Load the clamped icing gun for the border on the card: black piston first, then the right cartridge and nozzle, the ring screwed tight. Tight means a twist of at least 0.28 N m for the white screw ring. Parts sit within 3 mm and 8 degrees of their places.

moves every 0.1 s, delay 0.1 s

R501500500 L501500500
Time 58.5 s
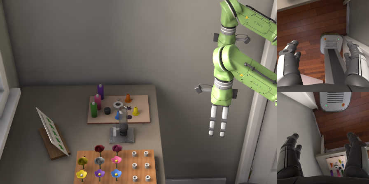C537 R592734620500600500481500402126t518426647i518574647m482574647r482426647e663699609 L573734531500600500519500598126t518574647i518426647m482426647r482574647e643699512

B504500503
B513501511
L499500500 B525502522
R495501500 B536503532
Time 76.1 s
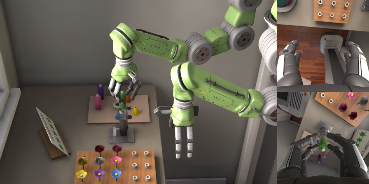C537 R492733561500600500416500445022t518481647i518519646m482520647r482480647e558698589 L539735506500600500491500600126t518574647i518426647m482426647r482574647e611699507

R501505501m500494499e501501501
R501506500e501502501
R501509500e501504501
R501511501m500494498r500506498e503505501
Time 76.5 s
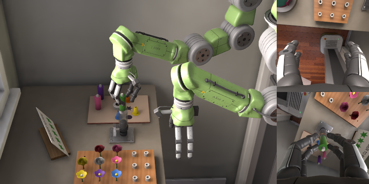C537 R491736561500600500416500445022t518481647i518519646m482520647r482480647e558699589 L539735506500600500491500600126t518574647i518426647m482426647r482574647e611699507

R501515501e504506502
R501519500e505507502
R502518500
R502514500
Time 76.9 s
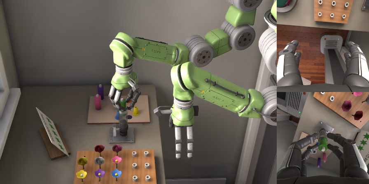C537 R491742561500600500416500445022t518481647i518519646m482519647r482480647e560701589 L539734506500600500491500600126t518574647i518426647m482426647r482574647e611699507

R501508500
R500505501m500494498r500507498
hold
R501500501
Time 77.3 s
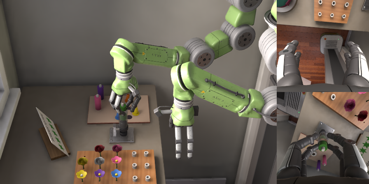C537 R491747561500600500416500445022t518481647i518519646m482519647r482480647e560704590 L539734506500600500491500600126t518574647i518426647m482426647r482574647e611699507

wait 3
Rt500498500i500502501m500496498r500506498
Rt500494500i500506500m500501498r500500498
R501499501500499500500m500502498r500499498
R501498501500498500500i500504500m500502499r500499499
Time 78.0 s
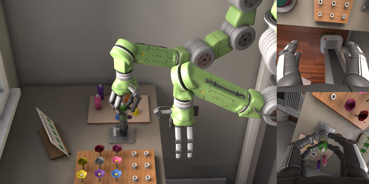C537 R492747561500600500416500445029t518477647i518522647m482521646r482480646e560704590 L539734506500600500491500600126t518574647i518426647m482426647r482574647e611699507

R501494500m500502500r500498500
R501487501500501500500m500503501r500497501
R501480508500502500500r500496501
R501478518500502500500m500502501
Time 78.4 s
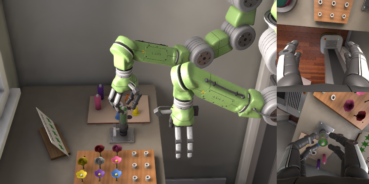C537 R492743561500600500417500445034t518475647i518525647m482523646r482477646e560702590 L539735506500600500491500600126t518574647i518426647m482426647r482574647e611699507

R501490531500503500500e506490513
R501505542500503500500e508499517
R501515547500502500500e509508518
R500519546500502500500e508512516
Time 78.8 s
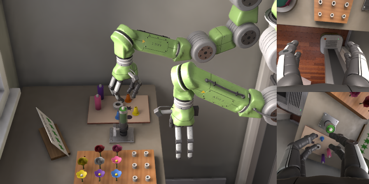C537 R491742576500600500415500448034t518475647i518525647m482525646r482475646e562699595 L539734506500600500491500600126t518574647i518426647m482426647r482574647e611699507

R500519545500503500500e507510515
R501519545501503500500e507509514
R501519545501503500500e505508513
R501520545
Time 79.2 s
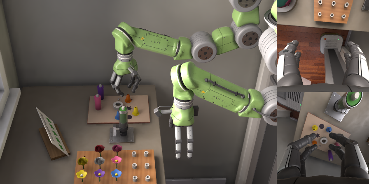C537 R491750596500600499413500451034t518475647i518525647m482525646r482475646e566704602 L539734506500600500491500600126t518574647i518426647m482426647r482574647e611699507

R501519545501502500500
R500519543501503501500
R500522539500503501500
R501525532500502500500
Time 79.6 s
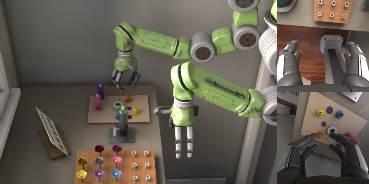C537 R491759615500600499411500455034t518475647i518525647m482525646r482475646e567707607 L539734506500600500491500600126t518574647i518426647m482426647r482574647e611699507

R501523519501502500500
R501519508501502501500
R501511503
R501504500
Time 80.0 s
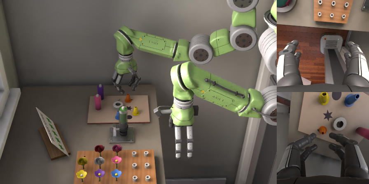C537 R491769623500600500410500457034t518475647i518525647m482525646r482475646e566711610 L539734506500600500491500600126t518574647i518426647m482426647r482574647e611699507

R501501499500501500500
hold
R501499500
hold
R501500500
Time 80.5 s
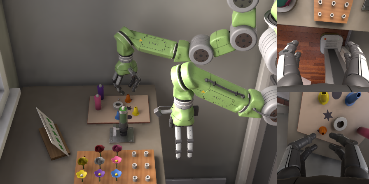C537 R491770623500600500409500458034t518475647i518525647m482525646r482475646e566712610 L539734506500600500491500600126t518574647i518426647m482426647r482574647e611699507

R502506500
R501511500
R501516500
R501517500
